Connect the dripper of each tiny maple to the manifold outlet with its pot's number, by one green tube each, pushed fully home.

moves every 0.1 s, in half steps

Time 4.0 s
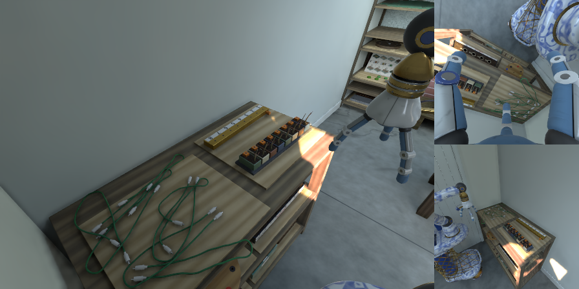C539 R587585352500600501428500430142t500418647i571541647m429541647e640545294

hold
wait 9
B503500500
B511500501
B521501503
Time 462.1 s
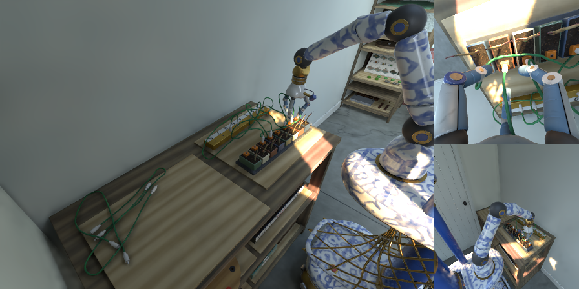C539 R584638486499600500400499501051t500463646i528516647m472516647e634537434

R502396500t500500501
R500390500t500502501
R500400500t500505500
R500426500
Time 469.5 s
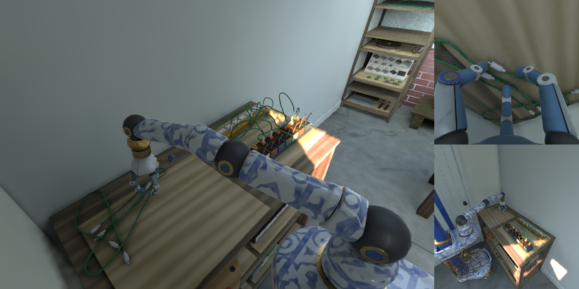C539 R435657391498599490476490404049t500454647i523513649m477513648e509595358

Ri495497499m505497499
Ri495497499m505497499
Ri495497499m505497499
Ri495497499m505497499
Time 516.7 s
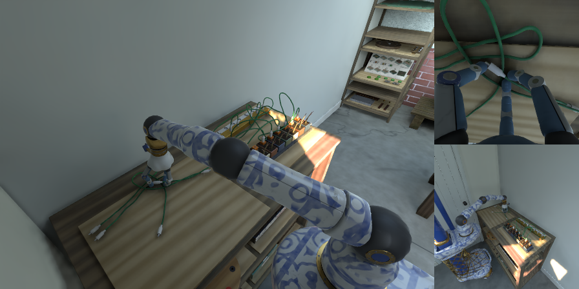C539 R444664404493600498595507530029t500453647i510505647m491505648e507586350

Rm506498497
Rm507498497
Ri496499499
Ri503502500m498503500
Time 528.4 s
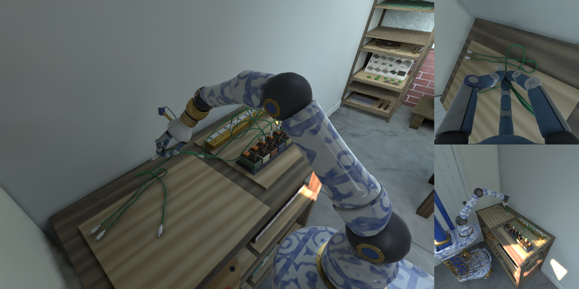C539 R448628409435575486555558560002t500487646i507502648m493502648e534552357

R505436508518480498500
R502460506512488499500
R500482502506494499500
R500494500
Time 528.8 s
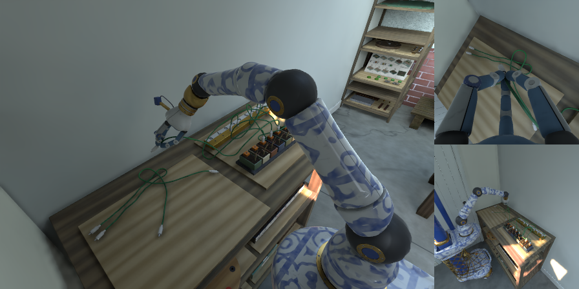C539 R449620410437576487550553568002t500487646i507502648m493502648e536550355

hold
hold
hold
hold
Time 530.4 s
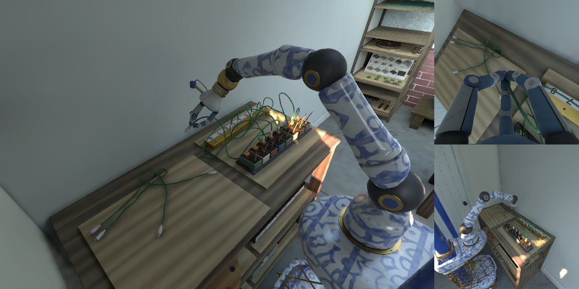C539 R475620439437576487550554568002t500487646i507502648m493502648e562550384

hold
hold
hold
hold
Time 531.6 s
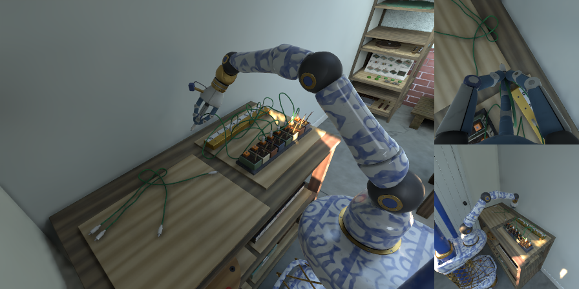C539 R479620444448585490511519598002t500487646i507502648m493502648e561552387

R518498529549426490500
R518498527547424488500
R520498526543422486500
R518500529541420486500
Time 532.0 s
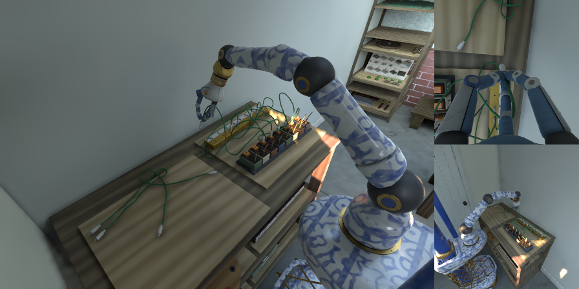C539 R484620450460592493456488589002t500487646i507502648m493502648e560556391

R518500529537420487500
R518500527535418485500
R518504527533418483500
R518514527529418484500
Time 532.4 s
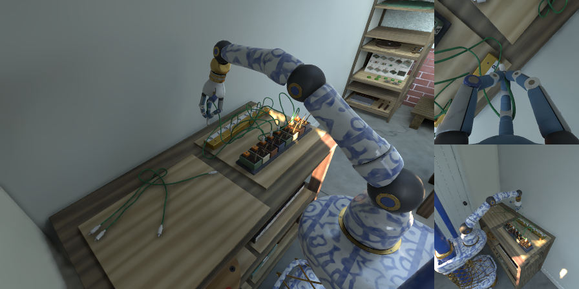C539 R488621456474596497413478544002t500487646i507502648m493502648e557563395

R516536525525424484500
R514560523519432484500
R509580515513454489500
R507588507508476495500
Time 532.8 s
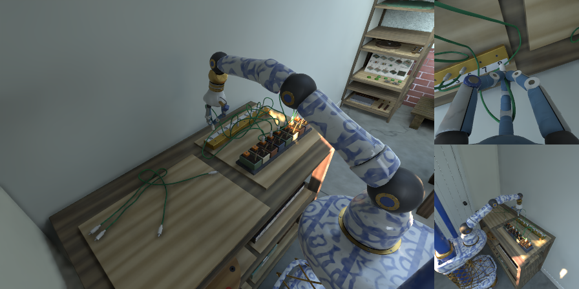C539 R491635460483599500401483502002t500487646i507502648m493502648e555570399

R502568502504488498500
R502540500
R500520502500498500500
R500510500
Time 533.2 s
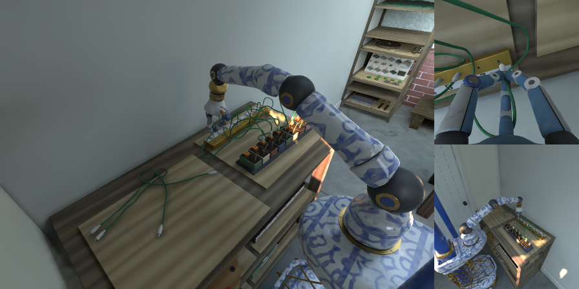C539 R491643461484599500401484498002t500487646i507502648m493502648e554572399

R500504500i490496494
hold
hold
hold
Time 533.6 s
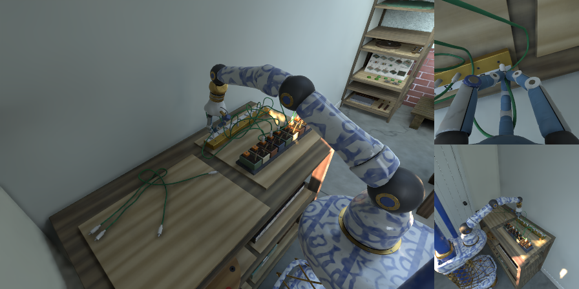C539 R491644461484599500401484498002t500487646i507503648m493502648e554572400

R504510502504500500500
R508520501508500501500e498480482
R508518501
R502510502504500500500
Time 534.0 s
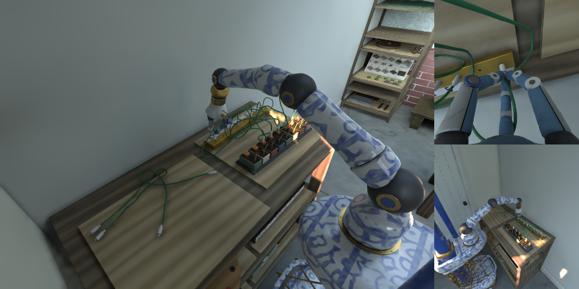C539 R492647461483599504401483497002t500487646i507503648m493502648e554569397

R498508504
R496508504
R498506504
R498508504
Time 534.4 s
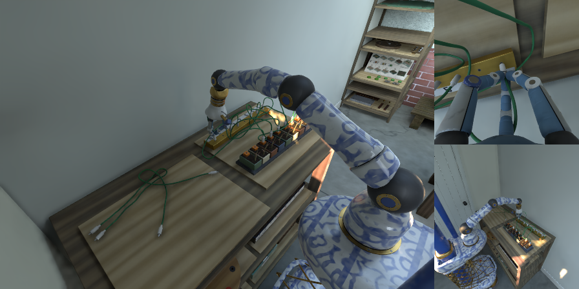C539 R492648462484599504401484497002t500487646i507503648m493502648e553571398

R502512502499500494500i488495494
R504516500499500486500t500505498m511495494
R506518498498500482500t500506497i487494493m512495493
R506518498496502482500t500507497i486493492m513494492
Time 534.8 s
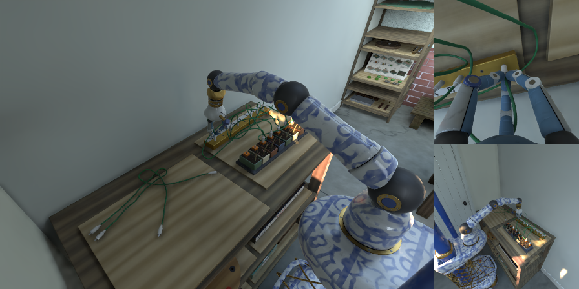C539 R493649462493600504400493497002t500488646i507503648m493502647e551575399

R506516498497500486500i485493492m515493492
Rt500508496i484492491m516493491
R502514498500500496500t500509496i483492490m517492491
Rt500510495i482492489m518492490
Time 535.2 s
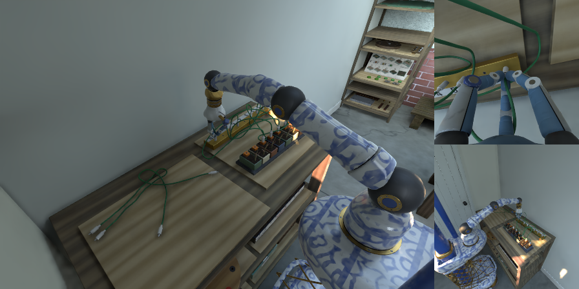C539 R493650461497600503400497498002t500487646i507502648m493502647e549579399

R500514500
hold
hold
R498518500
R498522498
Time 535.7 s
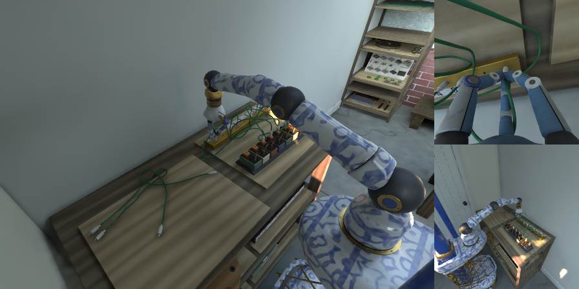C539 R493650462497600503400497498002t500487646i507502648m493502647e549580399

R498528498
R500532500
R500534502
R500528502
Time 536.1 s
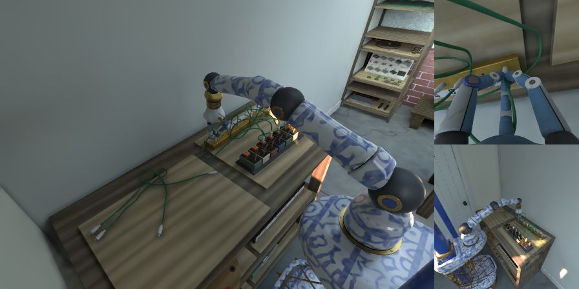C539 R493652461497600504400497498002t500487646i507502647m493502647e549580399

R502528500
hold
R500528500
hold
hold
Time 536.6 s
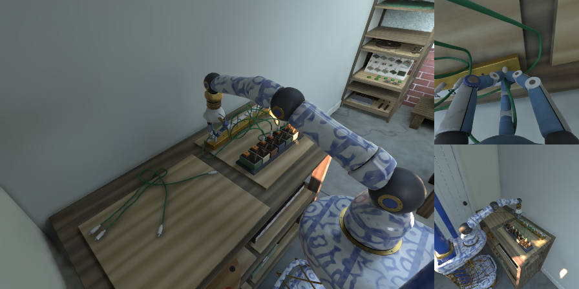C539 R493652461497600504400497498001t500487646i507503647m493502647e549580399

R500512500
R500498500
R500496500
R502496500
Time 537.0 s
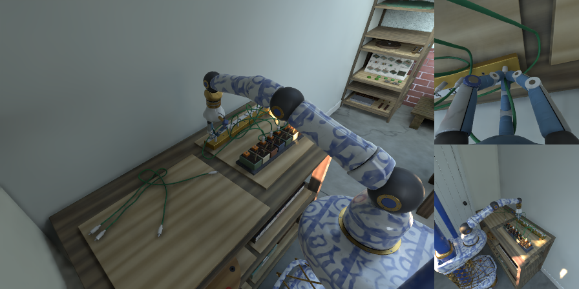C539 R493651461498600503400498498002t500487646i507502648m493502647e549580399

hold
Rt500509496i484492491m515493491
R500500500t500507497i486494492m513494493
hold
Ri487494492m513495493
R500502500t500501498i495499495m505499496
R500504500t500489500i510507499m490508499
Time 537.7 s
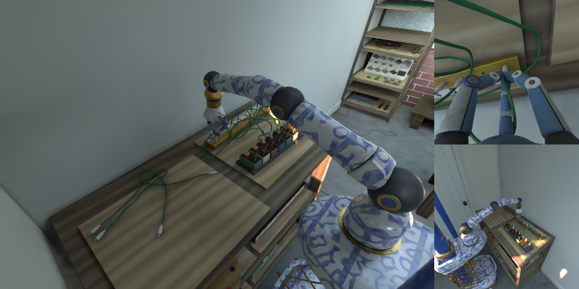C539 R493650461498600503400498498002t500487646i507503648m493502647e549580399

R500504500t500482500i520513499m480514499
R500500500t500483501i521513500m478515500
R500494500m480512500
R500488500i506504500m486508499
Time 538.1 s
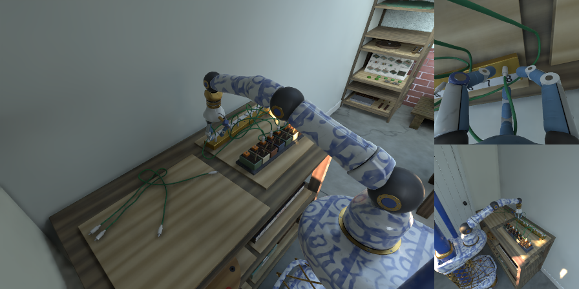C539 R493651461498600503400498498045t500469646i526515646m473516646e549580399

R500472500m491505499
R502452500
R507424493m499501500
R511400485m501500501
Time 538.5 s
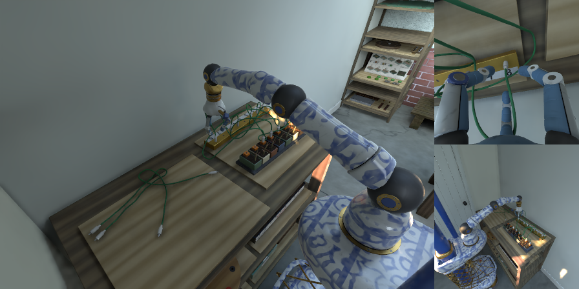C539 R494641461498600503400498498053t500468646i528516646m465520645e550577399

R510384471498498500500m503499501
R504386457498496502500m503499501
R491414437498494504500m504498501
R477448418496490504500m504498500
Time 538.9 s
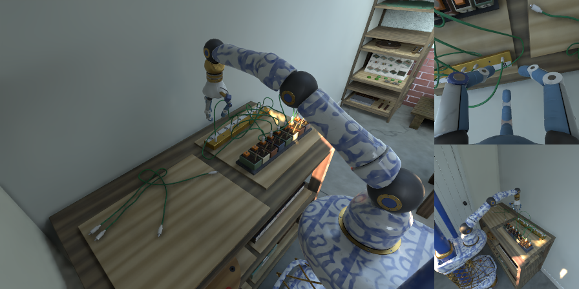C539 R495620454496600503400496496051t500468646i528516646m468519646e553565392

R474494404496488504500m503498500
R483534397496488504500
R492568404498490504500m501499500
R493592422498492504500
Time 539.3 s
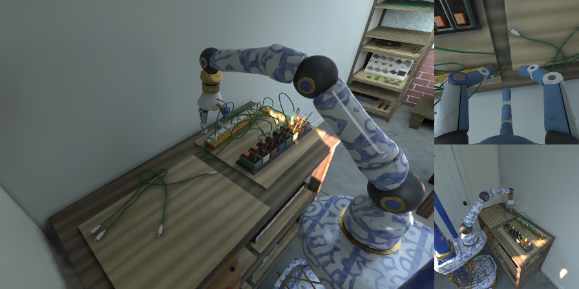C539 R490624432492600501401492487049t500468646i528516646m471517647e556551379

R493610440498494502500
R496614452498496502500e483506485
R499604460498496502500
R497590466498496502500
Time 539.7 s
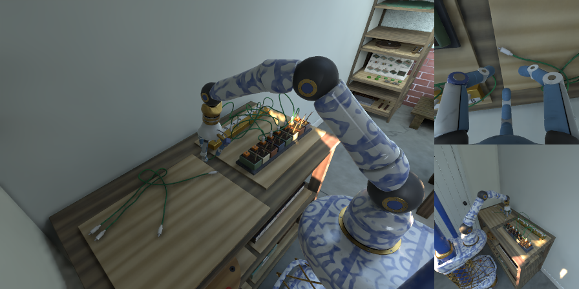C539 R489647421491600499402491483048t500468646i528516646m471516647e554552376

R498566478
R499542486
R499518494
hold
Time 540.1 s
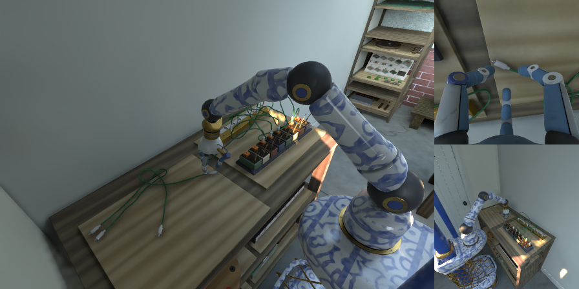C539 R488657417490600499402490482048t500468646i528516646m471516647e551554376

hold
hold
Rt500491501i497498501m503498501
hold
Rt500492500
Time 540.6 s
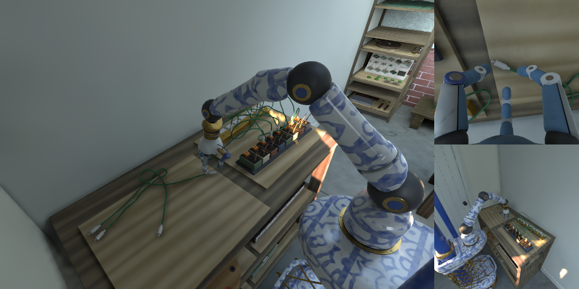C539 R488657417490599498402490482050t500460647i526515647m474515647e552554376

Rt500493500i497498501m503498501
Rt500494500i497498501m503498501
Rt500496500i497498501m503498501
Ri496498500m504498500
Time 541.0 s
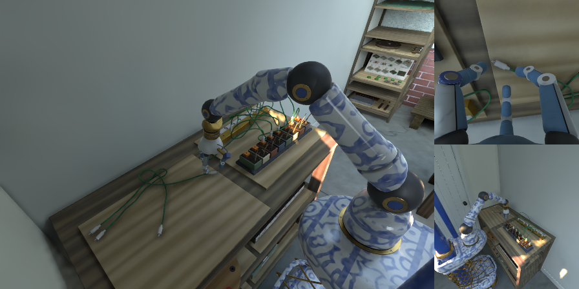C539 R488657417490599498402490482050t500454647i523513648m476513648e552554376

Ri495497499m505498499
Ri495497499m505497499
Ri495497499m505497499
Ri495497499m505497499
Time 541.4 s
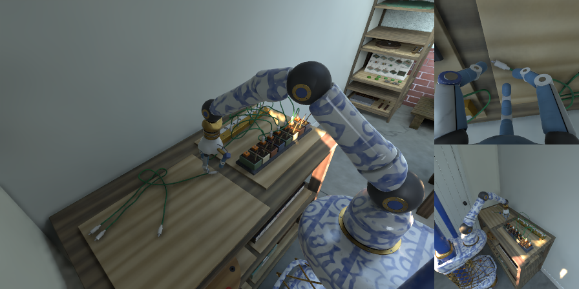C539 R488657417490599498402490482041t500454647i517510647m483510647e552554376

Rm505497499
hold
hold
hold
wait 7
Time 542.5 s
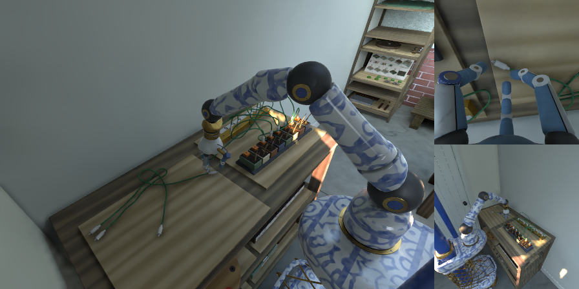C539 R488657417490599498402490482035t500454647i514508647m487508647e552554376

R494508495501498494500
R487516489503498490500
R483518487503498488500
R487514491503498488500
